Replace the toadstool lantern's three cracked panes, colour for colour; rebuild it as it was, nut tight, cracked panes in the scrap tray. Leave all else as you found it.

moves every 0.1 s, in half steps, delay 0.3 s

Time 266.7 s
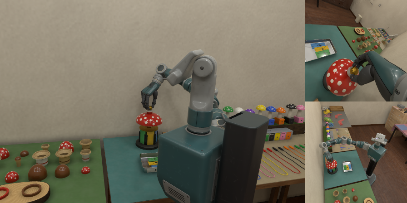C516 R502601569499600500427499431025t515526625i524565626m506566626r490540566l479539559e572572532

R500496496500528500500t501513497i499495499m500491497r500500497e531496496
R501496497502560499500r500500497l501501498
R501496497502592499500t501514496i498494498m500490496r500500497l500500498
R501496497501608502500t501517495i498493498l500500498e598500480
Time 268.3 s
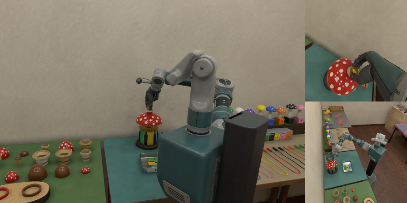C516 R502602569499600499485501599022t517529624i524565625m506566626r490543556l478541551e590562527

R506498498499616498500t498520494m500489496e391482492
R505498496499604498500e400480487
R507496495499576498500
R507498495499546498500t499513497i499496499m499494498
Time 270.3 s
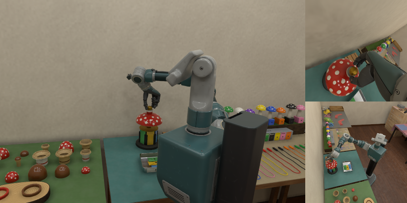C516 R502601570501600499564500577039t515520624i524573625m506574626r490540565l478540558e564553526

R498498494502392499500l500499501
R498498496503392501500
R499500498501390502500e568548496
R501498497500392500500
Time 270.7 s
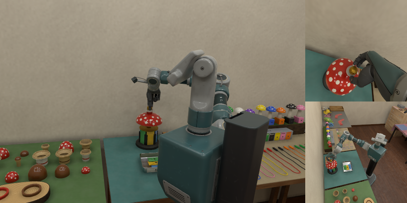C516 R502601569501600499493501600039t515520624i524573625m506574626r490540566l479540559e584556526

R499498498500396500500
R499498498498400501500
R500500500498400501500
R501500497500400500500
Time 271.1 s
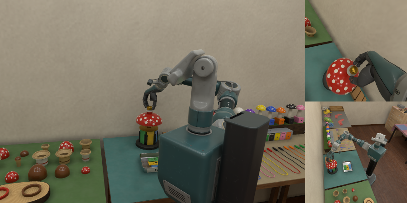C516 R502601569501600501426500568039t515520624i524573625m506574626r490540566l479539559e597565525

R501500497501396502500
R500498496501392502500t500502500i500498500m500497499
R500500496500390500500t500504500i500495500m500494499
R498500496502394499500i500495500m500495500
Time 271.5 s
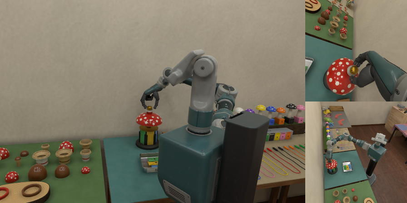C516 R502601569501600500400501504039t515520624i524573625m506574626r490540566l479539559e595570528

R498500496500426500500t500504500i500495500m500496500
Rt499503500i500495500m500496500
Rt499503500i500495500m500495500
R505498496502500499500t500504500i500495500m500495500
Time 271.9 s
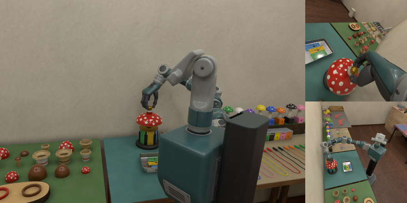C516 R502601569499600500423499436030t516523624i524568625m506569625r490540566l479539559e577572532

Rt500504500i500499500m500501500
Rt501502500i500497499m500498499
Rt501510498i499494498m500494498r500500498l500501498
Rt502516495i498490497m500489496r500500497l501500497
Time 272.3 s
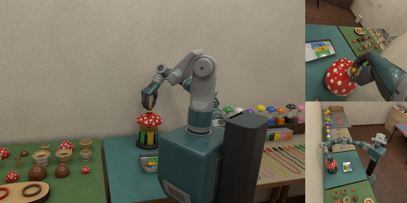C516 R502601569499600500428499431024t515526624i524565626m506566626r490540566l479539559e572572532

R501498497500508500500t502518495i498489497r500500497l501501497
R501498497500522500500m499489496r500500497l501501497e521496498
R501498497502548499500t502518495r500500497
R502498499502580499500r500500497l500500498
R502498499500602500500r500500497l500500498
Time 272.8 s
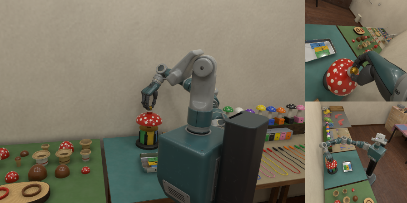C516 R502601569499600500425499434022t515528624i524564626m507566625r490540563l479540556e573572532

R502498499501612502500e589496479
R500498500501612502500i498488496r500501497l500501498
R500498500501608502500
R500498500501606502500
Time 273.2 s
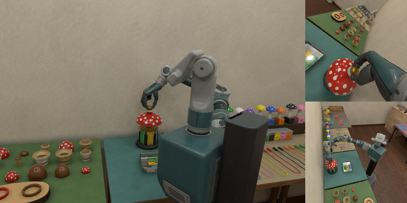C516 R502601569501600500401501483021t515529624i524564626m505565626r490540559l479540553e587572530

R502498499501606502500t500517494r499501499l500501499e507474491
R502498499500606500500
R502498499502608499500
R502498499502612499500r500502499
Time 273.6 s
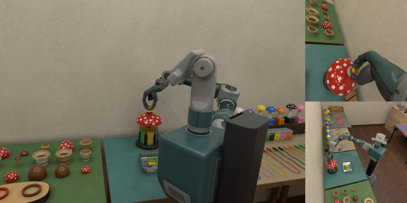C516 R502601569500600499416501555021t516528624i524564626m505565625r490541557l478541552e597570526

R502498499502616499500e424452505
R504498498500616500500
R504498498499616498500i498490497m501492497
R504498498499616498500e392474501
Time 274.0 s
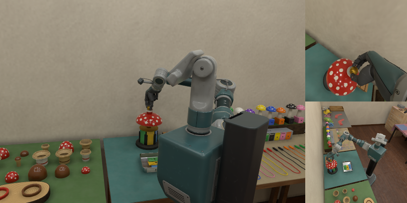C516 R502602570500600500477500597021t516528624i524564625m505564625r490543556l478542551e591563526

R504498498499616498500
R505500496499612498500e394482489
R505500496499586498500
R503498497500556500500t500516496i499494498m499495498e446494490
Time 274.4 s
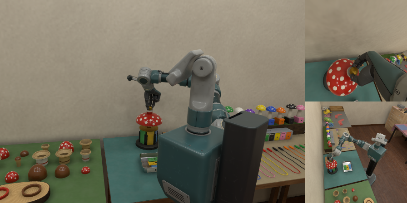C516 R502601570500600500554500584022t515526624i524562625m507563625r490543556l478542551e572555527

R503498497500528500500t500506499i500498499m500498499
Rt501500500i500501500m500501500
Rt501499500i500502500
Rt501500499i500502500m500502500
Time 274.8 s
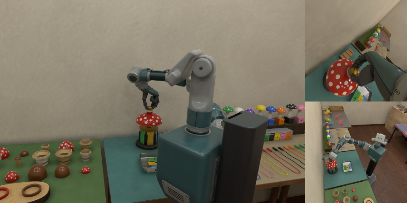C516 R502601570500600500590500545022t514526624i524562625m506563625r490543556l478542551e557553525

Rt500500499i500503500m500503500
Rt500497499i500506500m500507500r500499501l500500501
Rt500496500i500509500m500508500r500498503l501498503
Rt500496500r500496504l500499503
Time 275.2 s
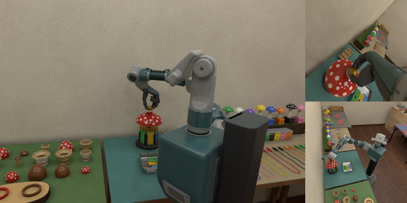C516 R503601570500600500591499542028t515522624i524564625m507565625r490543556l478542551e555553525

Rt500499500r500498506l501498505
R500500496500496500500t500502500l500499503
R500500496500462500500l500500503
R499498498500420500500r500500502l500500502
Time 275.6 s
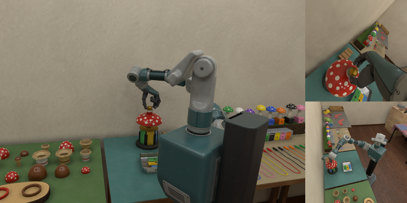C516 R502601570500600500590500543040t515518624i524573625m507573625r490540560l478540554e555553525

R501496497501396502500r500500502e593496505
R500496496501390502500r500500502l501500501
R498498494500390500500r500500502l501500501
R498500496500390500500e598532501
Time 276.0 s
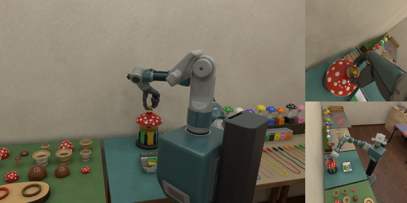C516 R502601570501600500570500572038t515520624i524573625m507573625r490540564l478540558e562552525

R498498496500390500500
R500498496500390500500
R498498496501390502500e572548497
R499500498501392502500
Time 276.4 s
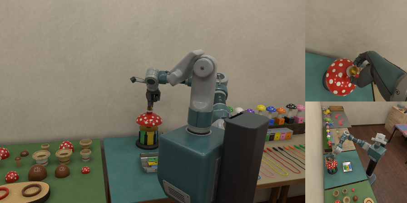C516 R502601570500600500510500599038t515520624i524573625m507573625r490540566l479539559e582555526

R499498498501396502500
R501498497500398500500
R500498500500400500500
R502500499500400500500
